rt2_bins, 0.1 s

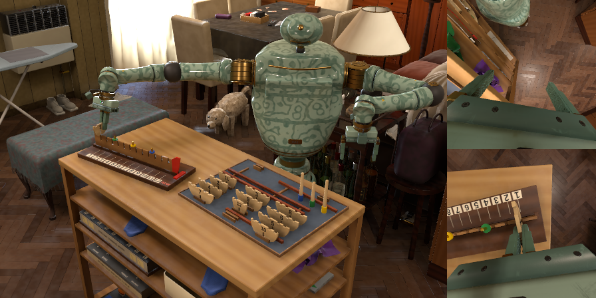R 249 -821 121, 26 -14 -95, -46 -89 0, 6. L 371 234 95, 0 0 -100, 0 100 0, 110. Base. Camera 2096 -95 1016, -88 -10 -47, -11 99 -1

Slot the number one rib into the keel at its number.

0 128 128 123 128 128 128 255 128 128 128 128 128 128 0 128 128 128
